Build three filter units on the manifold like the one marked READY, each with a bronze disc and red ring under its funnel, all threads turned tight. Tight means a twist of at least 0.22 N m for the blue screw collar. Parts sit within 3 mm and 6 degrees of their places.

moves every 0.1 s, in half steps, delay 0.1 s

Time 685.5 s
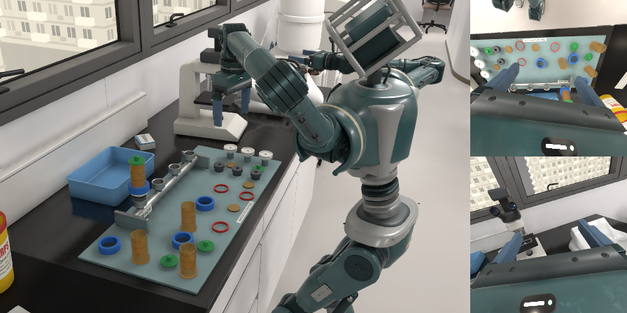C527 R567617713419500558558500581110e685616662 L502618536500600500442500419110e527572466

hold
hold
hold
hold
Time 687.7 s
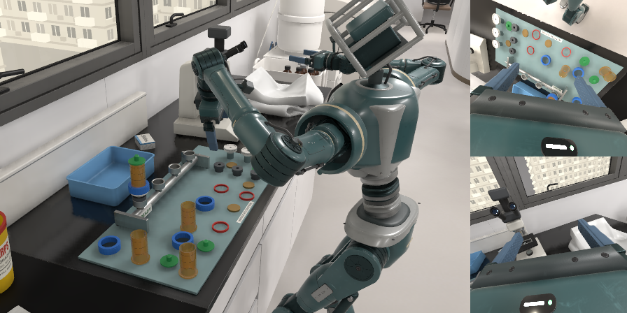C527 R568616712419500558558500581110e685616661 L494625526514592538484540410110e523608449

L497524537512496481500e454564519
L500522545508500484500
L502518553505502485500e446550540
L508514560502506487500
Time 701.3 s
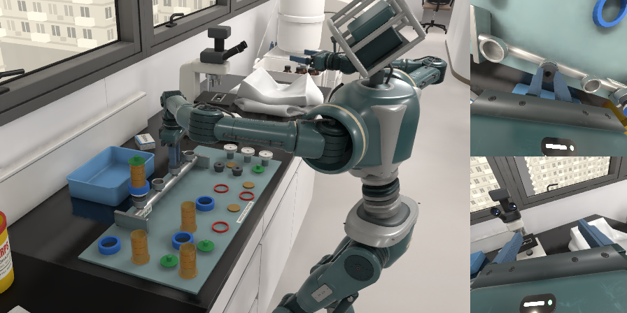C527 R568616712419500558558500581110e685616661 L456680589499600499478499402022e486616521

L500502500
L500496500
L502492501
L506480505
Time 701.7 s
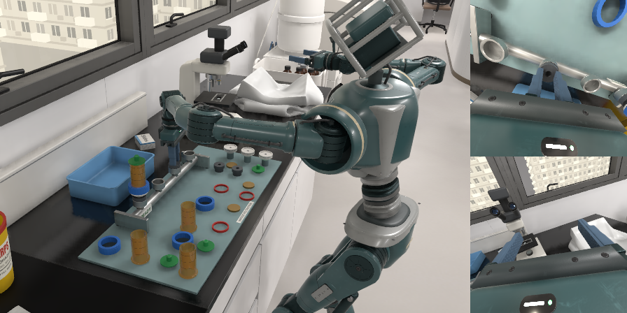C527 R568616713419500558558500581110e685616661 L456679589500600499478500402022e486616521

L516472513500500500533
L537478533
L559490551
L575504563e507490544
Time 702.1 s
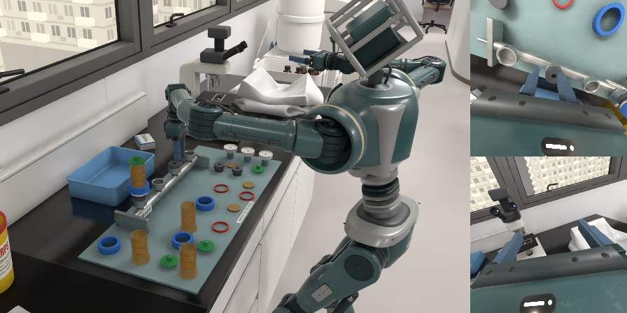C527 R568616712419500558558500581110e685616661 L462675593500600500478500402040e486614522

L583512570
L583522570
L583528567
L573534560
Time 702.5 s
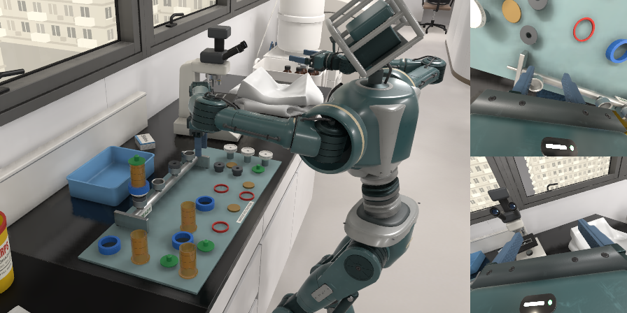C527 R568616713419500558558500581110e685616661 L479678608500600499478499402055e488613533

L559536551
L541536534
L524530519
L510520507
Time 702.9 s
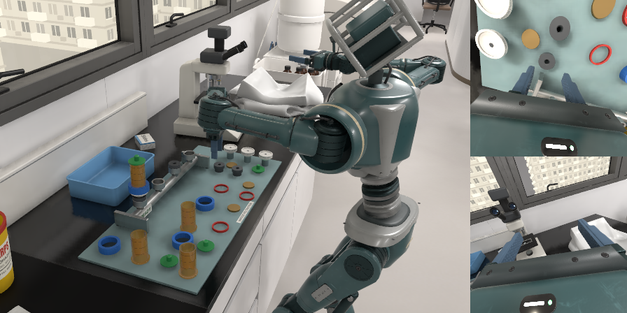C527 R568616713419500558558500581110e685616661 L490686617500600500478500402055e491617543

L503510504
hold
hold
L500500500
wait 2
L503510499
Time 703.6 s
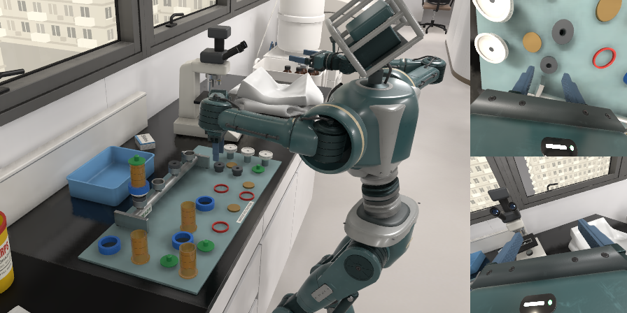C527 R568616713419500558558500581110e685616661 L491688618500600500478500402055e492619544

L505520498
L504534500
L502544501
L500538500
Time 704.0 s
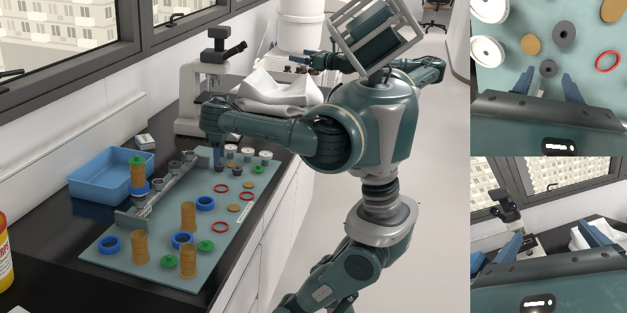C527 R568616713419500558558500581110e685616661 L492694618500600500478500402055e492622545

L501524498
L501510498
L500504500
hold
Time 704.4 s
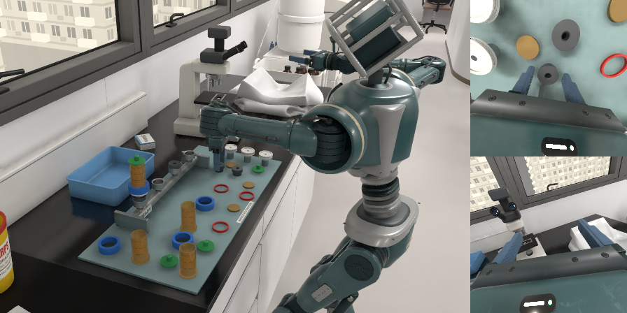C527 R568616713419500558558500581110e685616661 L492698618500600500478500402055e492624545

L500500500500500500480
hold
hold
hold
L500500500500500500494
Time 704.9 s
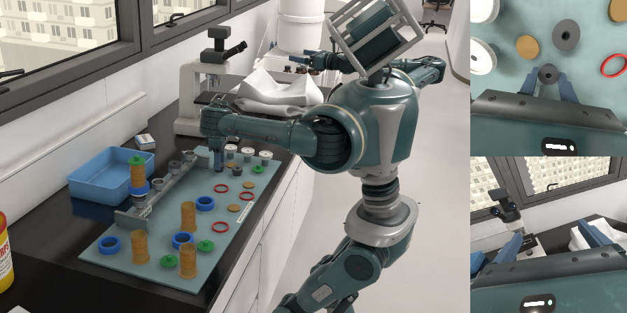C527 R568616713419500558558500581110e685616661 L492698618500600500478500402039e492624545

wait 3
L500496500500500500490
L500492500
L500478500
L499462497
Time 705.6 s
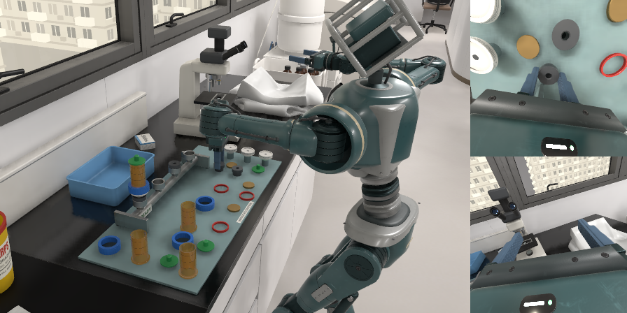C527 R568616713419500558558500581110e685616661 L492695618500600500478500402038e492623545

L497442489
L490426484
L469418482e495452475
L446418482
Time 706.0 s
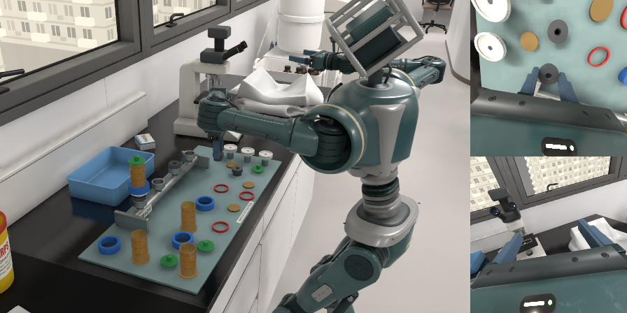C527 R568616712419500558558500581110e685616661 L489681615500600500478500402038e491615541

L426432487
L414448497
L415468504
L425484507
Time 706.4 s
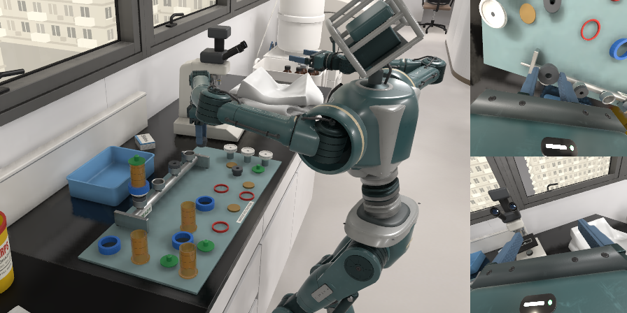C527 R568616712419500558558500581110e685616661 L474669614501600500478500402038e491611540

L444502505
L464512504
L483512503
L495508502
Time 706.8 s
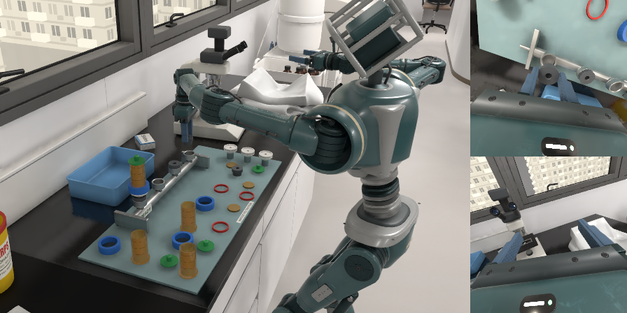C527 R568616713419500558558500581110e685616661 L464670614501600499478500402038e493613545

L500504500502500501500
hold
hold
hold
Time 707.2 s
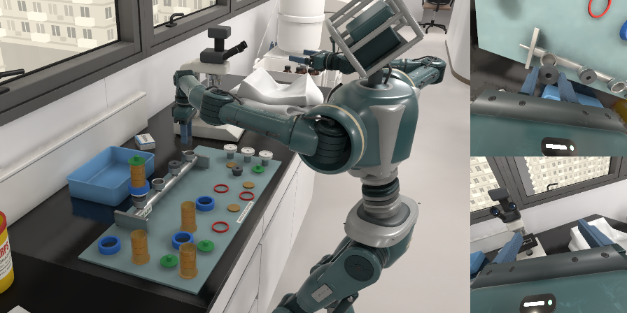C527 R568616713419500558558500581110e685616661 L464671615500600500478500402038e493613545

hold
L506504501
L512512499
L510530498
L503544499
L502544501
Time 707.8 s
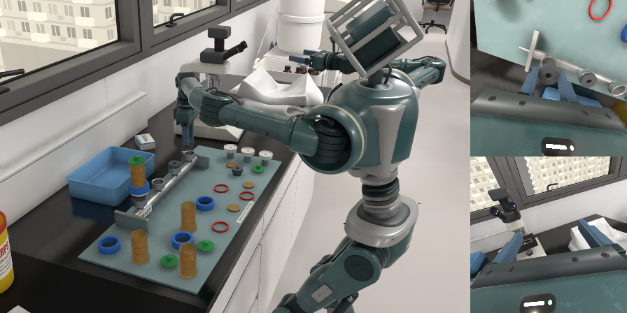C527 R568616713419500558558500581110e685616661 L465674614500600500478500402038e492614544

L502536501
L502526501
L498522499
L498520499
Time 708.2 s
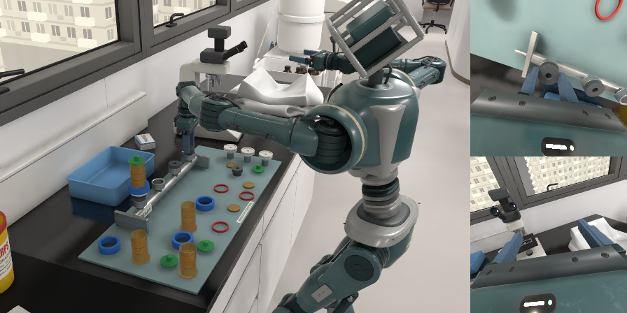C527 R568616712419500558558500581110e685616661 L466680615500600501478501402038e492618544

hold
hold
L500508500498500499511
L498500499
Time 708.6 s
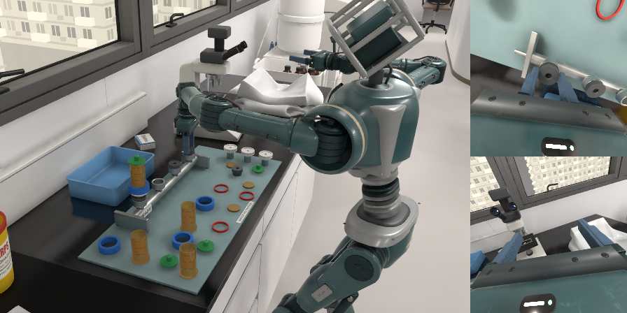C527 R568616712419500558558500581110e685616661 L466681615500600501478501402038e492618544

L500488500
L500478500
L500480500
L500482500
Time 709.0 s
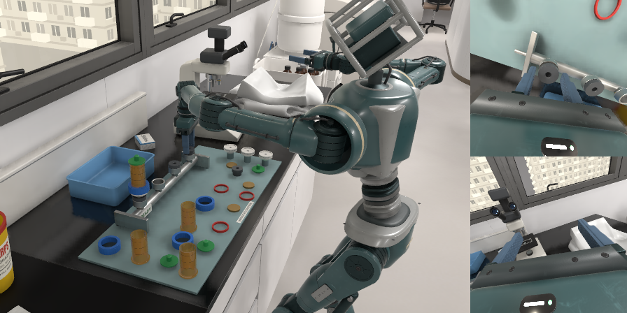C527 R568616712419500558558500581110e685616661 L465679614500600500478500402049e492617545

L500488500
hold
hold
L500500500500500500473
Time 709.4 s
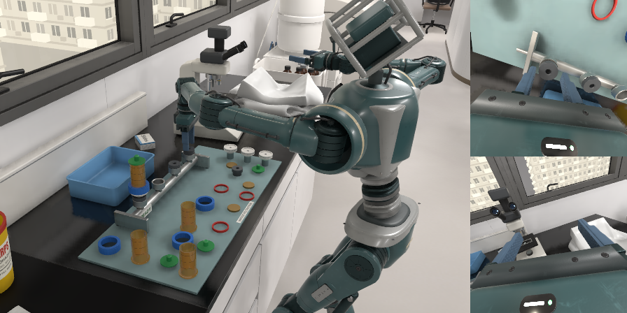C527 R568616713419500558558500581110e685616661 L465677614500600500478500402049e492616544

hold
L500500500
hold
hold
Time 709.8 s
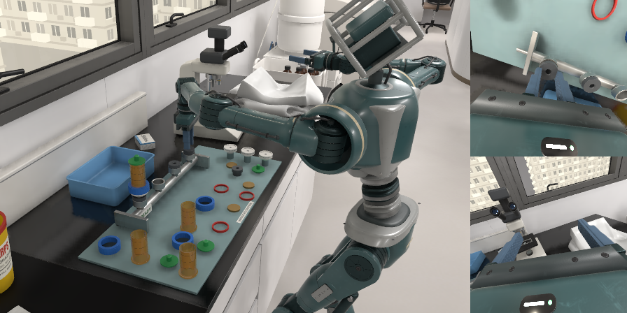C527 R568616713419500558558500581110e685616661 L465677614500600500478500402024e492616544

hold
L500502500
L500510500
L500522500
L500532500
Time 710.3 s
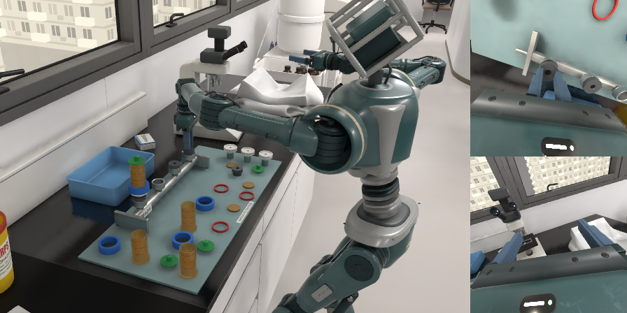C527 R568616713419500558558500581110e685616661 L465678614500600500478500402022e492617544

L500538500
L500548500
L500548500
L500548500
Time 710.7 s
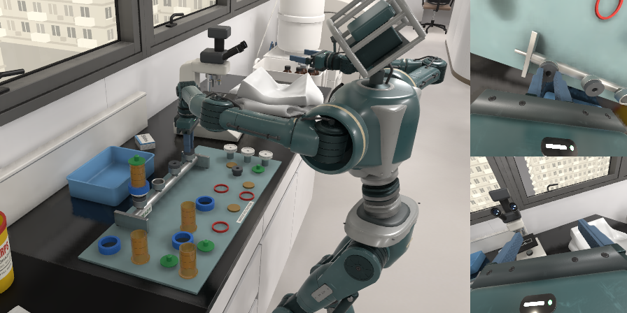C527 R569616712419500558558500581110e685616661 L466680614500600501478500402022e492618545

hold
hold
L500536500
L500524500
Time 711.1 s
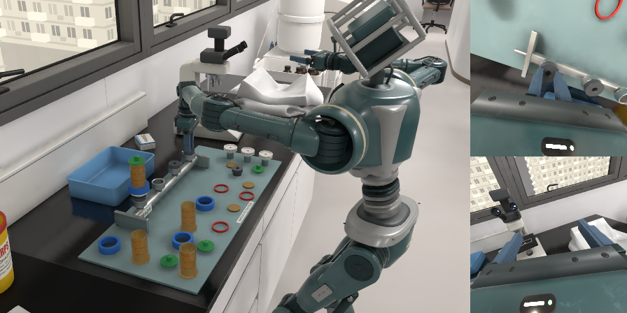C527 R569616712419500558558500581110e685616661 L466680614499600500478500402022e492618545

L500512500
L500502500
L500498500
L500492500
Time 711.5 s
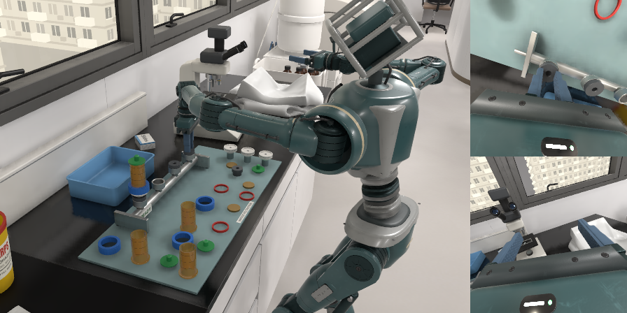C527 R568617713419500558558500581110e685616661 L466680615500600499478499402022e492618545

L507482499
L519474498500500500533
L544478498
L572488496
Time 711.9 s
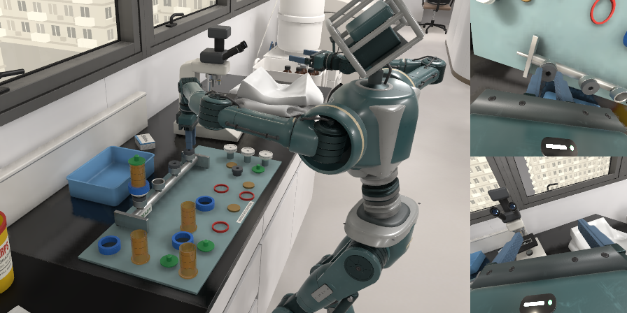C527 R568616713419500558558500581110e685616661 L468676614500600500478500402030e492616543

L593502494e493482474
L603512492
L605522493
L602528494
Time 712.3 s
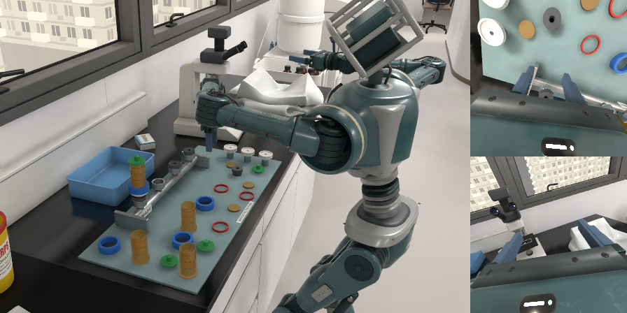C527 R568616713419500558558500581110e685616661 L488677613500600500478500402055e490612539

L590534495
L574536495
L549534496
L528530498
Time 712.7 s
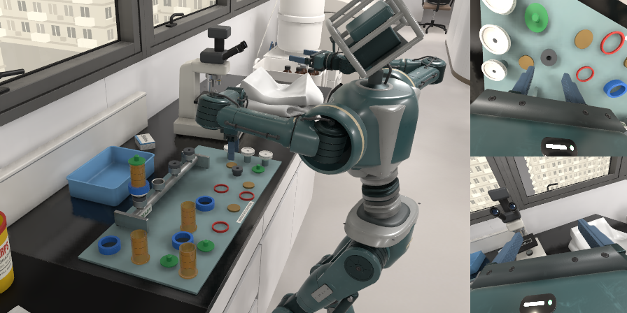C527 R568616713419500558558500581110e685616661 L507685612500600500478500402055e490615540

L513520500
L504510500
L500504500
hold
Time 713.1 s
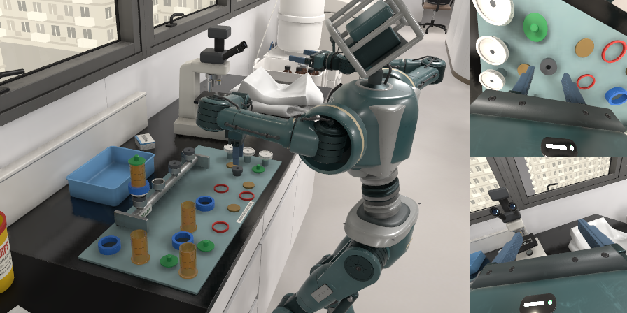C527 R568616713419500558558500581110e685616661 L509688612500600500478500402055e491616541

hold
hold
L500508500
L500520500
L500534500
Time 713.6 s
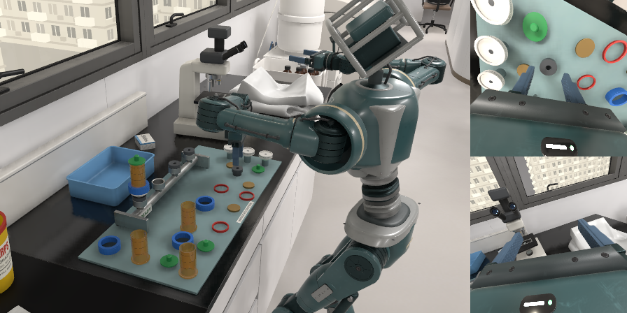C527 R568616712419500558558500581110e685616661 L509689612500600500478500402055e490617541

L497542501
L500536500
L500522500
L500510500
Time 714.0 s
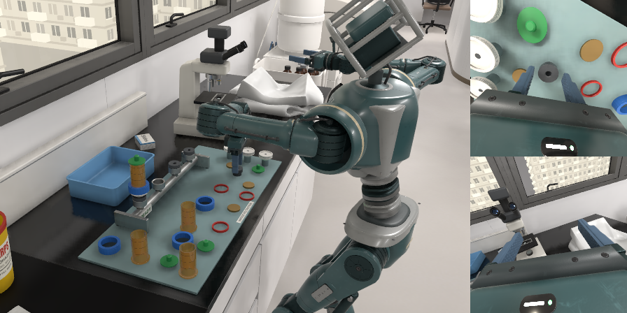C527 R568616713419500558558500581110e685616661 L508696612500600500478500402055e491621542

L500504500
hold
L500500500500500500480
hold
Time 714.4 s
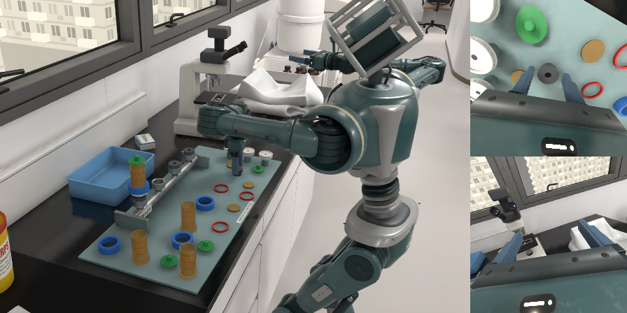C527 R568616713419500558558500581110e685616661 L508697612500600500478500402055e491621542

hold
hold
L500500500500500500494
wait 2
L500496500500500500490
L500490500
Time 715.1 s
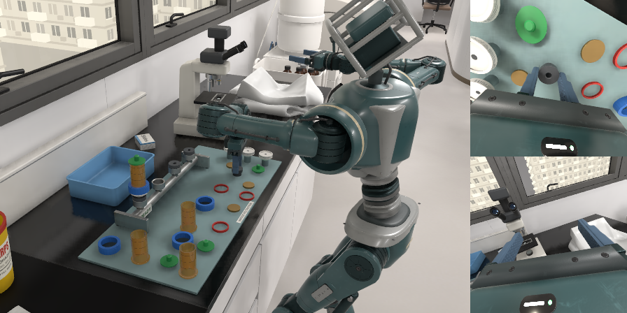C527 R568616713419500558558500581110e685616661 L508697612500600500478500402038e491621542

L496478495
L488464489
L468452475e490466466
L448446462
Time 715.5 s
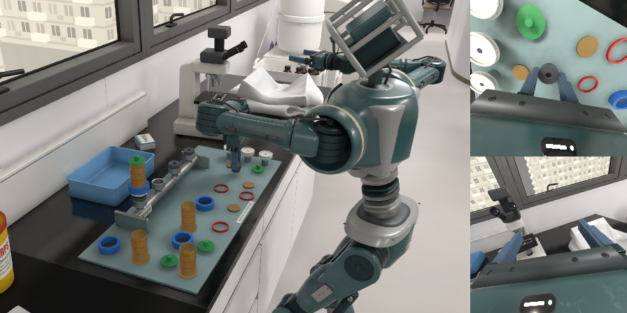C527 R568616713419500558558500581110e685616661 L506692610500600500478500402038e490619540

L432448449
L423452440
L418458436
L415462434
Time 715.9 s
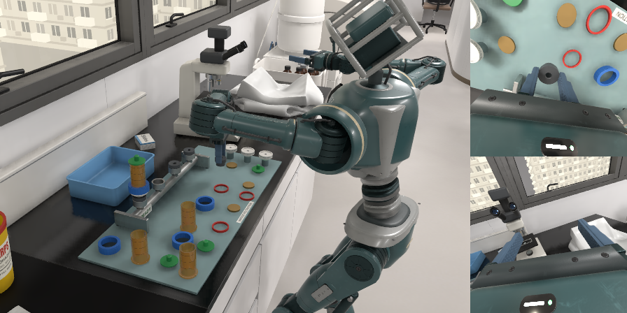C527 R568616713419500558558500581110e685616661 L491681599500600500478500402038e487613527

L415466434
L414468436
L412470435e503488445
L413474433
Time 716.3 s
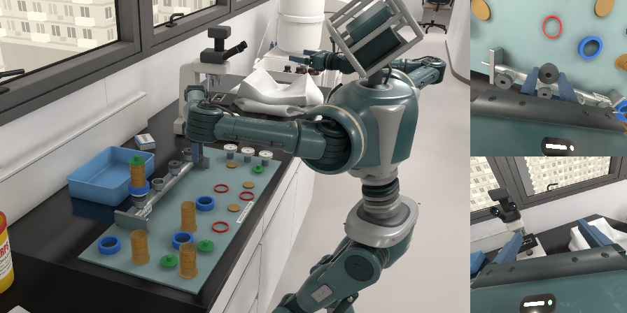C527 R568616713419500558558500581110e685616661 L473673585501600500478500402038e486611512

L413478433
L414482436499500502500
L422486442
L433494450
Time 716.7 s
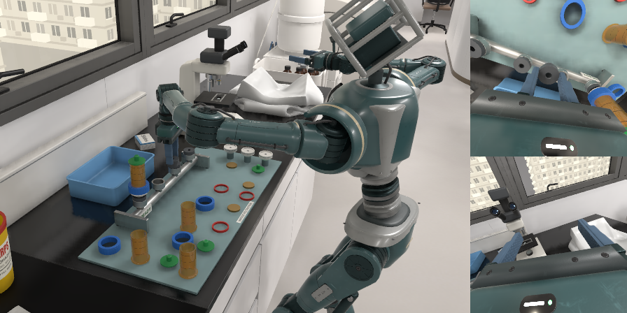C527 R568616712419500558558500581110e685616661 L455669571501600500478500402038e487611504

L449504463
L468510475
L484510487
L495508497
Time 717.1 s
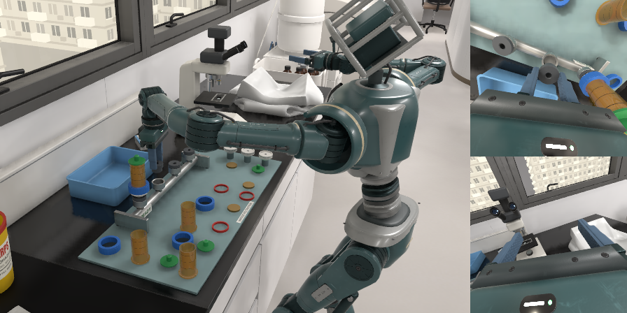C527 R568616713419500558558500581110e685616661 L445670563501600499478500402038e487612501

hold
hold
L500500500502500501500
hold
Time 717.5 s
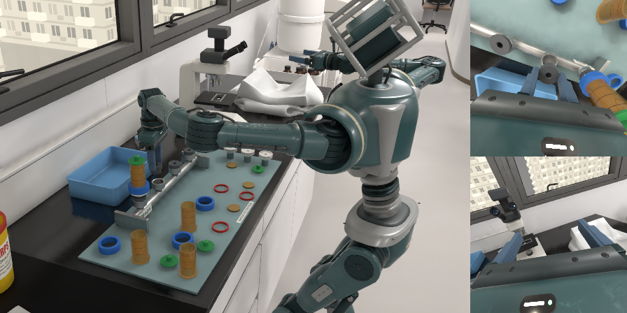C527 R568616713419500558558500581110e685616661 L445670563500600499478499402038e487612501

hold
hold
L505506498
L508516497
L505532498
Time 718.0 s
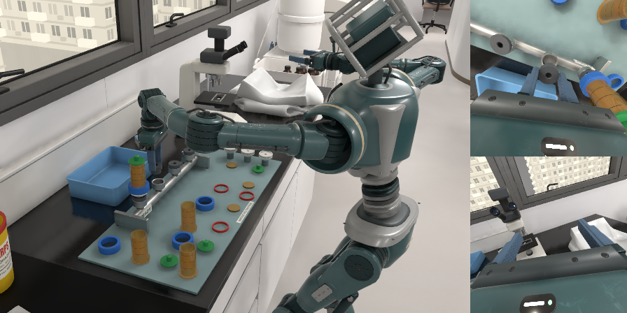C527 R568616713419500558558500581110e685616661 L445671563500600500478500402038e487613500

L503542499
L500542500
L500534500e498508504
L500526500e498504504
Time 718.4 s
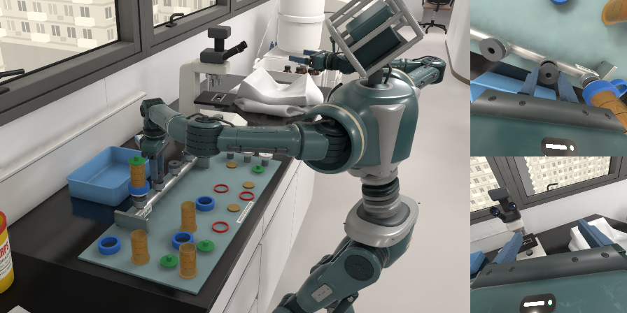C527 R568616712419500558558500581110e685616661 L446679563500600500478500402038e487616500

L498526499e498506504
L498518499
hold
hold
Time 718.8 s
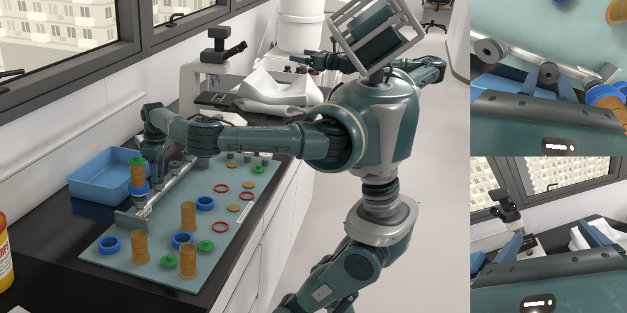C527 R568616712419500558558500581110e685615661 L446681563500600500478500402038e487616501

L500508500498500499511
L500500500
L498488499
L500478500
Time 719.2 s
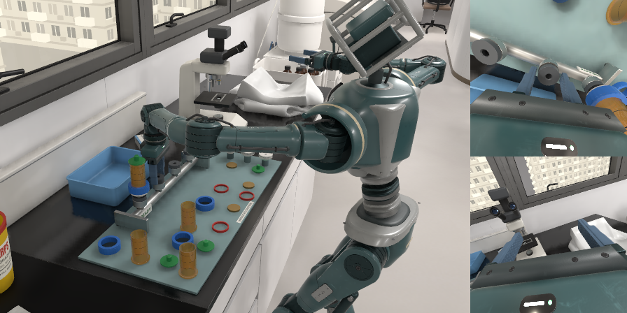C527 R568617713419500558558500581110e685615661 L446681563500600499478499402049e487616501

L500480500
L500482500
L500488500
hold
